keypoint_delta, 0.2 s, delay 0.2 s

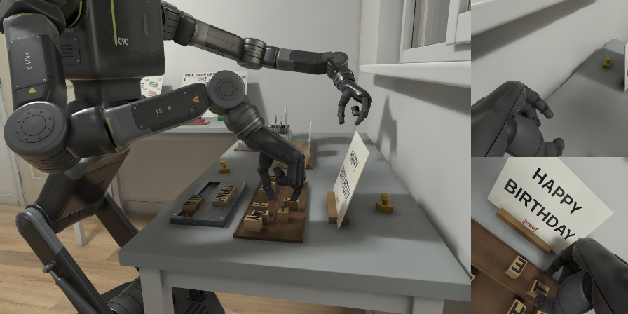R 82 236 612, 0 100 0, 98 0 -18, 16, tips 15 25 124, 15 68 126, 6 43 74, -10 40 66, -21 39 60. L 336 161 1003, -35 86 -37, -72 0 69, 19, tips 15 -23 124, 15 -70 125, 6 -44 75, -10 -40 66, -21 -39 60. Base. Camera 292, -1 25 97, 100 4 0

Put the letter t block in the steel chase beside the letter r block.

R499514500505499500496499501t500503500i500495499m500500500r500500500l500500500 L500500500497500503503500497t500500501i500500500m499500499r500500500l501500499 B500500500
